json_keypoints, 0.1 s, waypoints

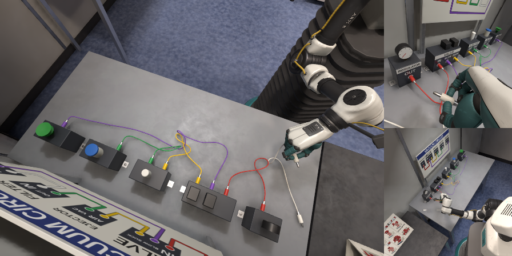R 445 -382 161, 40 -2 -91, 12 -99 8, 2, tips 17 34 105, 18 57 107, 6 45 63, -10 42 56, -22 42 51. Base. Camera 537 -709 718, -35 2 -94, 4 100 0
{"arm": {"points": [396.4, -379.0, 270.2, 443.7, -371.1, 159.7, 446.3, -392.5, 161.4], "thumb": [17.3, 34.4, 105.5], "index": [18.5, 56.9, 107.5], "middle": [6.4, 45.2, 62.6], "ring": [-10.4, 42.2, 56.2], "little": [-21.9, 41.5, 51.2]}, "base": [0.0, 0.0, 0.000]}

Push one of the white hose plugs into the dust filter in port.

{"arm": {"points": [276.7, -372.9, 278.0, 326.4, -387.2, 169.2, 322.2, -407.3, 171.9], "thumb": [18.5, 43.9, 99.9], "index": [20.9, 45.3, 100.4], "middle": [6.4, 44.5, 63.7], "ring": [-10.7, 42.0, 56.3], "little": [-21.3, 40.8, 51.4]}, "base": [0.4, 0.8, 0.000]}
